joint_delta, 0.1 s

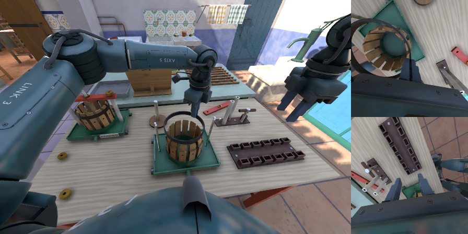R joints 130 58 -118 104 -69 93 -49, 431 -302 270, 0 -1 -100, -100 1 0, 44. L joints 105 7 -102 78 -73 85 -52, 478 -22 193, 0 1 -100, 86 -50 -1, 3. Torso joints 335. Base. Head 7 43. Camera 112 10 509, 73 9 -68, 12 -99 0

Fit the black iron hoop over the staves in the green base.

L497496499496500500500497 B500500500
